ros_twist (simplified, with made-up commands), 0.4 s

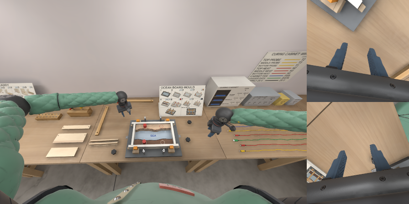R 502 -413 141, 0 0 -100, -93 36 0, 51. L 689 233 107, 0 -1 -100, -43 90 0, 44. Base. Head 0 46. Camera 143 -2 831, 69 0 -72, 0 -100 0

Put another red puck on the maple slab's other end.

right_twist: {linear: {x: 0.000, y: 0.000, z: 0.000}, angular: {x: 0.00, y: 0.00, z: 0.00}}
right_gripper: {position: 0.051}
left_twist: {linear: {x: 0.229, y: 0.160, z: -0.033}, angular: {x: 0.01, y: 0.00, z: 0.42}}
left_gripper: {position: 0.047}
cmd_vel: {linear: {x: 0.000, y: 0.000}, angular: {z: 0.000}}
head: {pan: 0.00, tilt: 0.00}
